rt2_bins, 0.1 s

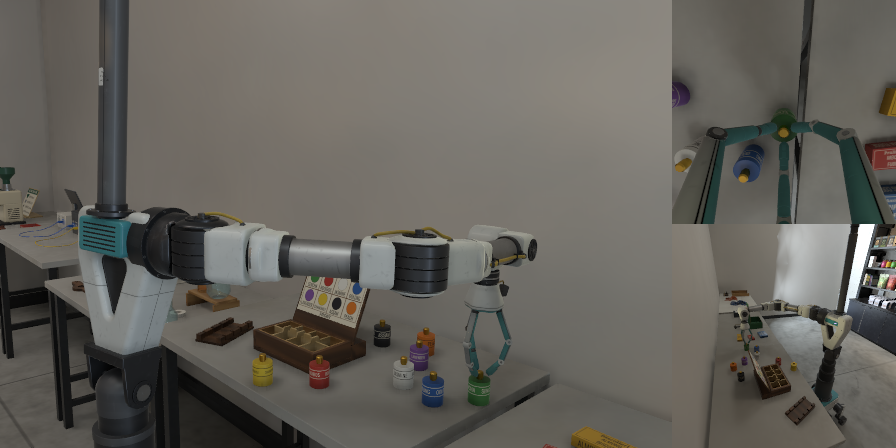R 551 -552 80, 0 1 -100, -66 -75 -1, 25, tips 0 -19 200, 16 9 200, -17 10 199. Base. Camera -657 -987 610, 81 56 -16, 57 -82 1

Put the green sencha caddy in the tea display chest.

0 128 128 127 128 128 128 231 128 129 128 127 127 128 129 127 128 128 128 128
